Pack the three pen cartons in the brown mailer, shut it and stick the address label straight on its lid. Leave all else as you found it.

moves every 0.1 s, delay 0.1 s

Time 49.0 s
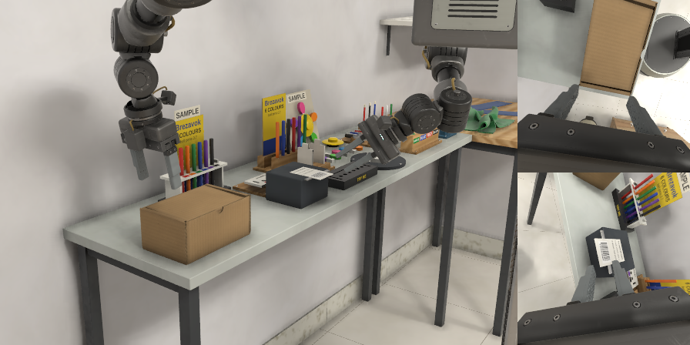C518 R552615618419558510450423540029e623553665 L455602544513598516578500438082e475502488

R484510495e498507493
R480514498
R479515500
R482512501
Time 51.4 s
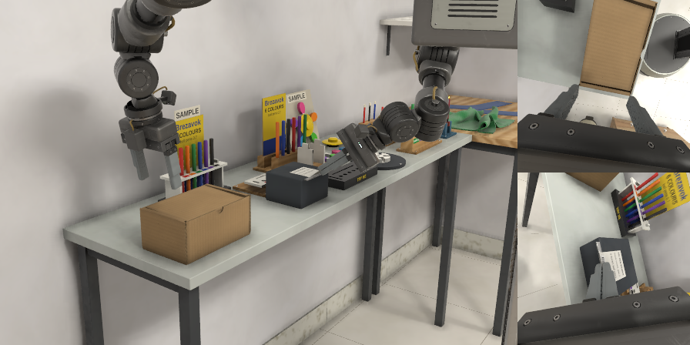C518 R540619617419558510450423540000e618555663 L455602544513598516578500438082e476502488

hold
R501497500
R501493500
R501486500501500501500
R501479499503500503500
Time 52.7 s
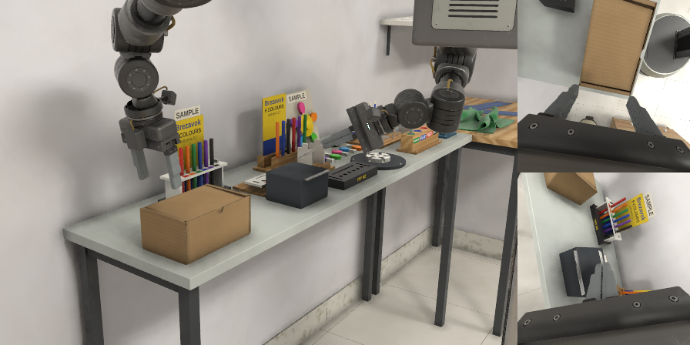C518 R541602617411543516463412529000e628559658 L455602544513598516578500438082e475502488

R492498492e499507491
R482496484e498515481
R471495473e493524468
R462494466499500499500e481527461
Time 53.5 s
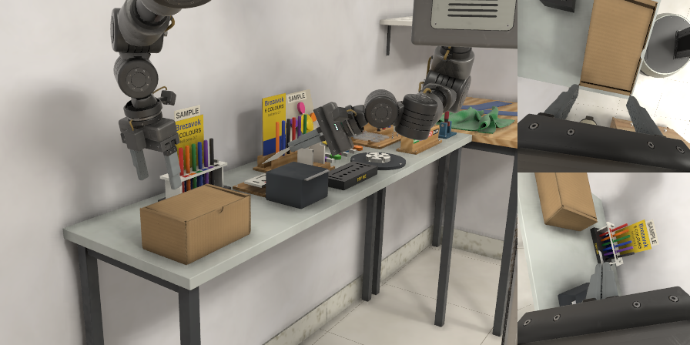C518 R516599595412545516461413531000e615575633 L455602544513598516578500438082e476502488

R459497463499500499500
R461500464
R462503465499500499500
R463504466
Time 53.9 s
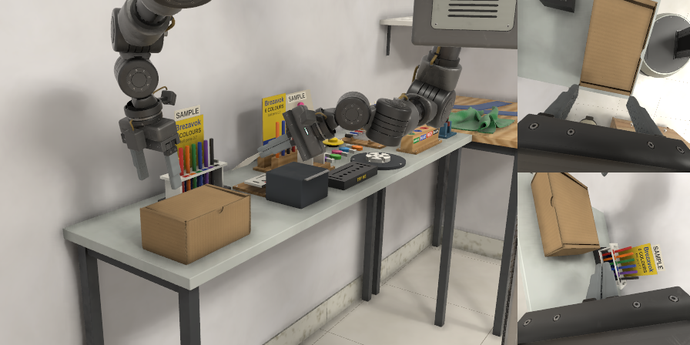C518 R499599581413546516460414532000e600578617 L455602544513598516578500438082e476502488

R463505466499499499500e466497469
R463505467e467494470
R463506467e469492468
R464506467499500499500e471491466
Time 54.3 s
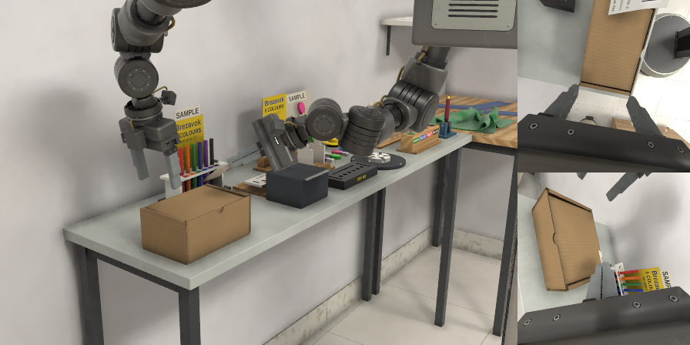C518 R484601567413547515459414532000e586576603 L455602544513598516578500438082e476502488

R472505473
R480503481
R490501491
R497500497
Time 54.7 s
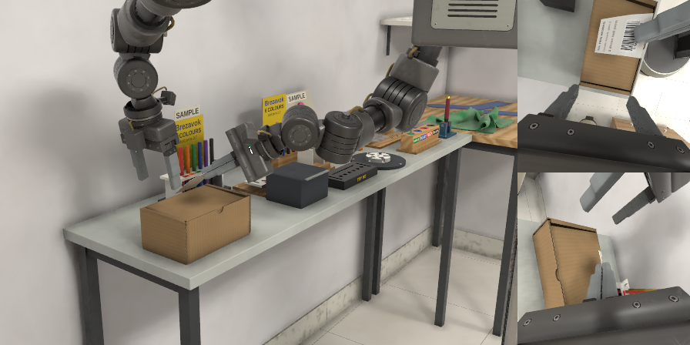C518 R474603558413548515459415533000e579573594 L455602544513598516578500438082e476502488

hold
hold
R501504500 L502502505500500500488
R502509499 L504504511500500500464
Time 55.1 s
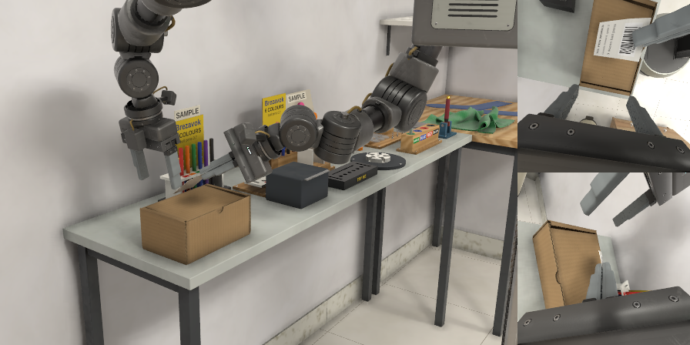C518 R474603558413548515459415533000e579573594 L455602545513598516578500438077e476503489

R503517499e501501502 L508506519
R504522498500499500500e500500502 L510508526500499500460
R504522498e499500502 L510509529500499500473
R505519497 L511509529500500500466
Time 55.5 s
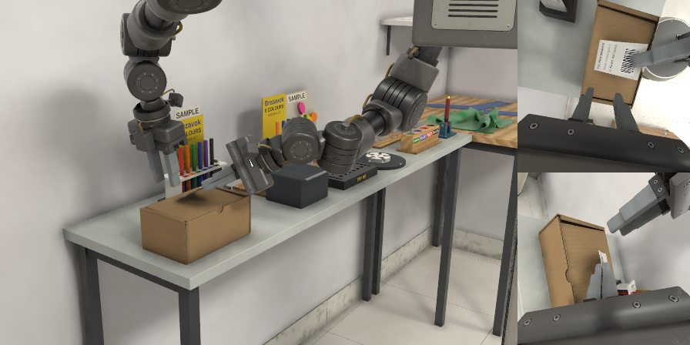C518 R476611557413548514459415532000e579573594 L459606554513598516579500438022e478506497

R503513497 L511510527
R502507498e498499501 L512512526
R501503499e496498504 L512516522
R501501500 L513520518
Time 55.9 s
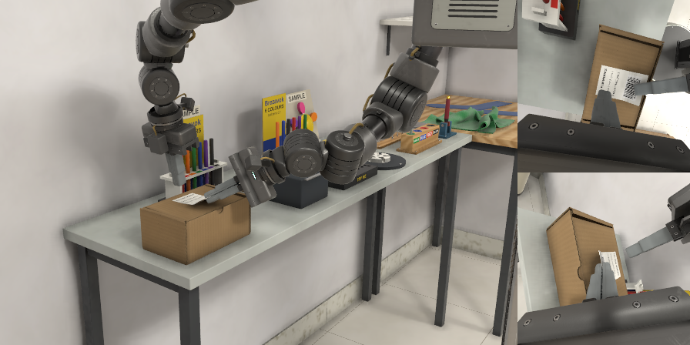C518 R476615556413548514459415532000e578573594 L464611565513598516579500438000e482510508

L510519511
L504515505
L501510501
L500507500
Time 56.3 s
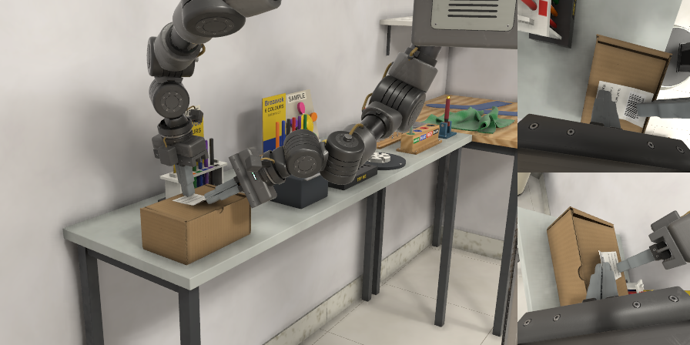C518 R477615556413548514458415532000e578573594 L466617568513598516579500438000e485515512

hold
hold
hold
hold
hold
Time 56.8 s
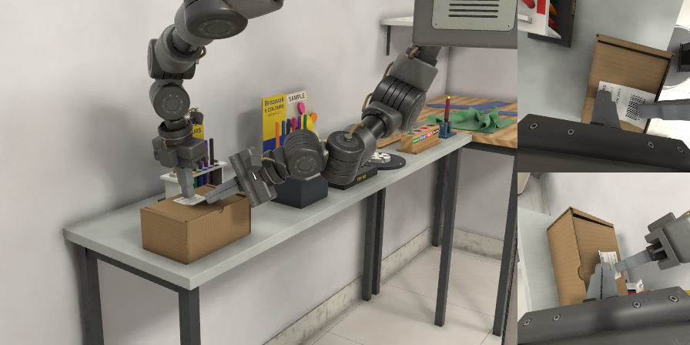C518 R477615556413548514458415532000e578573594 L466617568513598516579500438000e485516512

R500499500500500500510
R500498500500500500507
R501498499500500499508
R502498498
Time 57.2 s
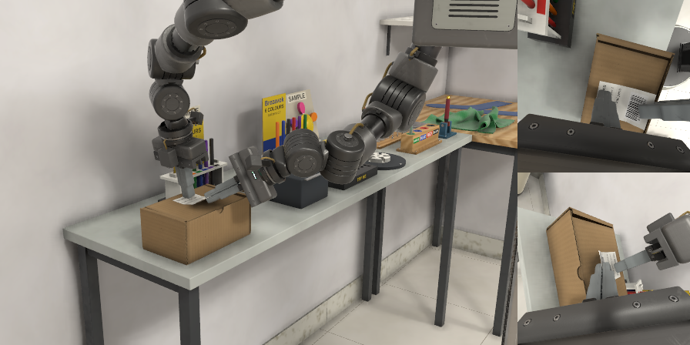C518 R476614557413548514458415532000e578573594 L466617568513598516579500438000e485516512

R507498495
R514497489499500500500
R522498484498500498500e507503497 L500503500
R525502486496500494500e508503500
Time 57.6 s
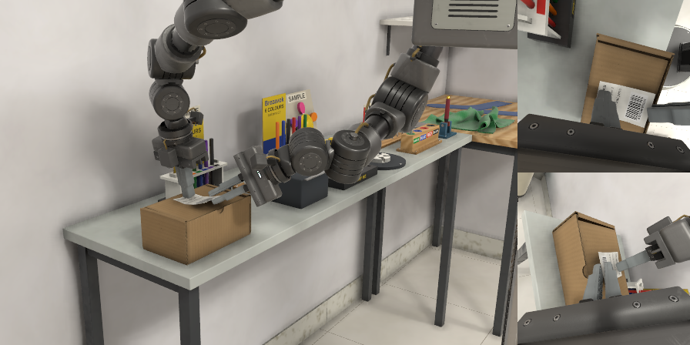C518 R482613553414549513457416533006e580574593 L466617568513598516579500438000e485516512

R522512492494500492500
R515523501494500493500
R508525507496500495500 L501503499
R503518508 L503503498
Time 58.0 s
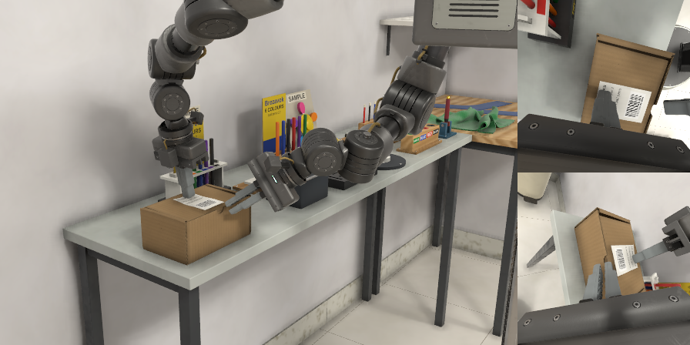C518 R489621552419558509450423539006e585576595 L466617568512598516579500438000e485516512

R499509505 L506504495
L510504492
L513504490
L514504490
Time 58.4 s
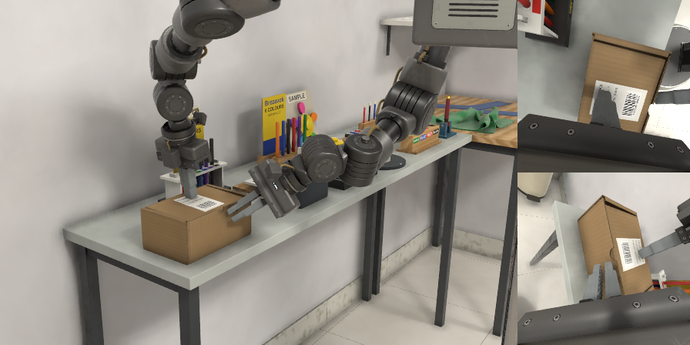C518 R489623553419558509449423539006e586576596 L469618566512598517579501438000e483515508

L514504490e496499486
L514504490e496499488
L513504490e497500489
L513504490
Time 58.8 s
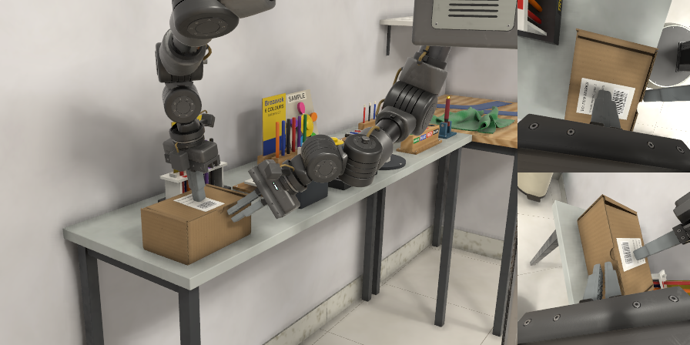C518 R489623553419558509449423539006e586576596 L473618563512598517579501438000e482515504

L513504489
L513504489
L512504491
L510504493
